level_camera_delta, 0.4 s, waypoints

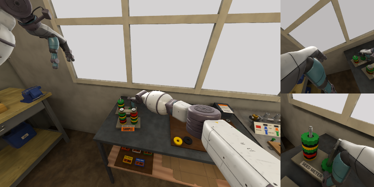R -89 634 756, -30 95 -6, -16 1 99, 34, tips 20 21 141, 23 95 142, 9 56 79. L -399 132 541, 0 100 0, 7 0 -100, 119, tips 22 14 152, 30 -130 154, 6 -130 154. Base. Camera 662, 0 52 86, 100 0 0

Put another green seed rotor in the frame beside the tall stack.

R507483501500500500499t501500500i500499499m500499501 L500500500 B500500500
